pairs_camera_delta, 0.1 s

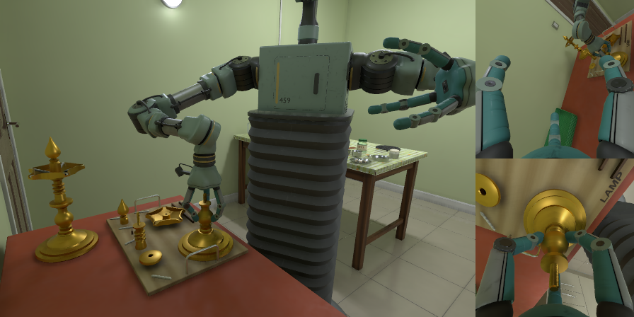R -92 160 770, -1 97 25, 86 -12 50, 38, tips 0 -27 146, 23 13 146, -24 14 146. L 268 -117 482, -98 5 19, 20 20 96, 142, tips 0 82 147, 71 -41 147, -71 -41 147. Base. Camera 459, 1 -97 -25

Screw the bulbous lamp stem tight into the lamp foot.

R: position x=+0 y=-1 z=+0 rotation rx=+0.0 ry=+10.6 rz=+2.8 grip=-15 thumb thumb_x=+0 thumb_y=+29 thumb_z=-15 index index_x=-35 index_y=-20 index_z=-25 middle middle_x=+35 middle_y=-22 middle_z=-25 | L: position x=+0 y=+0 z=+0 rotation rx=-0.1 ry=+0.0 rz=+0.0 | base forward=+0 left=+0 turn_left=+0.0
